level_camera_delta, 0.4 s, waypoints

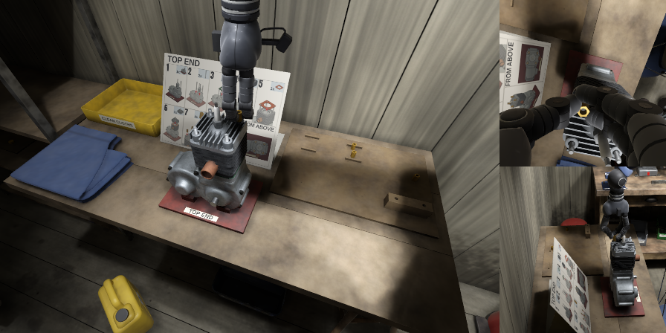R -16 305 444, -1 100 0, -16 0 -99, 0, tips 0 -13 176, 15 1 174, -15 13 178. Base. Camera 606, 0 74 68, 100 0 0

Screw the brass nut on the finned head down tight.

R501500499499504500503t500496500i500503500m500504501 B500500500
